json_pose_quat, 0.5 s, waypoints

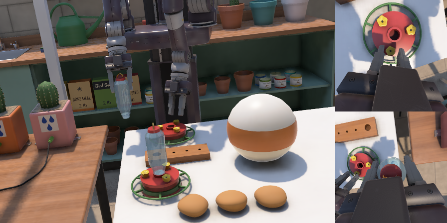R 492 -89 226, 44 10 -89, 23 -97 0, 56. L 412 90 92, 42 -13 -90, -27 -96 1, 31. Camera 1797 337 616, -92 -19 -34, -16 98 -11
{"right": {"position": [0.492, -0.089, 0.226], "rotation": [0.025, -0.966, -0.115, -0.229], "gripper": 0.056}, "left": {"position": [0.412, 0.090, 0.092], "rotation": [0.035, 0.965, -0.132, 0.222], "gripper": 0.031}}

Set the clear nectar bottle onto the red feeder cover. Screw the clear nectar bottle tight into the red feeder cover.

{"right": {"position": [0.469, 0.050, 0.213], "rotation": [0.063, -0.937, -0.261, -0.223], "gripper": 0.049}, "left": {"position": [0.421, 0.124, 0.101], "rotation": [0.064, 0.920, -0.181, 0.341], "gripper": 0.001}}
